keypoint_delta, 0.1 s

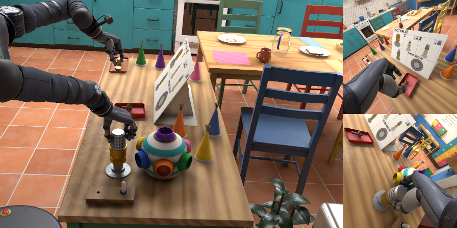R -131 667 992, 0 100 0, 79 0 61, 44, tips 15 17 124, 21 76 126, 4 76 125, -12 73 122, -28 76 109. L -176 542 1353, 32 93 -17, -46 0 -89, 16, tips 15 -25 124, 15 -69 126, 7 -44 74, -10 -40 66, -21 -38 59. Base. Camera 1615, 4 50 87, 100 -7 0

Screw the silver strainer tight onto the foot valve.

R500500500513499513489499489t503531491i499484496m500493498r500500500l500499500 L500500500498500496502500504t500500500i500500500m500500500r500500500l500499499 B500500500
